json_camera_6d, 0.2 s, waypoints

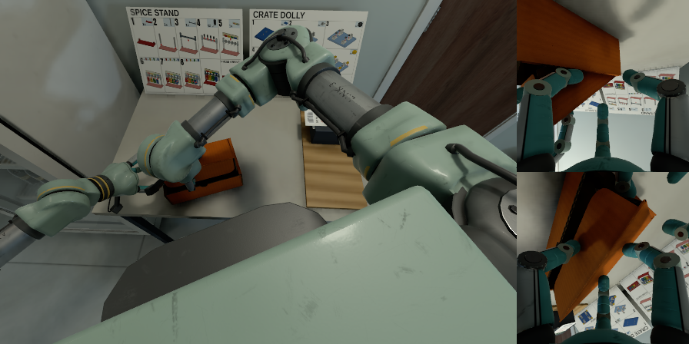R -200 -17 642, -15 4 99, -26 -97 0, 62, tips 0 -42 147, 31 20 147, -32 20 146. L -311 -14 664, 35 -31 88, -93 4 38, 61, tips 0 38 147, 33 -19 147, -33 -19 147. Base. Head -23 60. Camera 674, 0 -49 -87
{"right": {"position": [-0.200, -0.017, 0.642], "rotation": [-0.955, 0.256, -0.149, -0.258, -0.966, -0.003], "gripper": 0.062, "thumb": [0.000, -0.042, 0.147], "index": [0.031, 0.020, 0.147], "middle": [-0.032, 0.020, 0.146]}, "left": {"position": [-0.311, -0.014, 0.664], "rotation": [0.158, 0.949, 0.274, -0.925, 0.045, 0.377], "gripper": 0.061, "thumb": [0.000, 0.038, 0.147], "index": [0.033, -0.019, 0.147], "middle": [-0.033, -0.019, 0.147]}, "base": [0.000, 0.000, 0.000], "head": [-0.394, 1.052]}

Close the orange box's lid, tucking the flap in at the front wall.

{"right": {"position": [-0.200, -0.018, 0.644], "rotation": [-0.956, 0.256, -0.146, -0.258, -0.966, -0.002], "gripper": 0.046, "thumb": [0.000, -0.034, 0.145], "index": [0.025, 0.015, 0.145], "middle": [-0.026, 0.015, 0.145]}, "left": {"position": [-0.312, -0.005, 0.673], "rotation": [0.139, 0.953, 0.269, -0.932, 0.035, 0.360], "gripper": 0.081, "thumb": [0.000, 0.038, 0.147], "index": [0.067, -0.015, 0.146], "middle": [-0.033, -0.019, 0.146]}, "base": [0.000, 0.000, 0.000], "head": [-0.392, 1.052]}
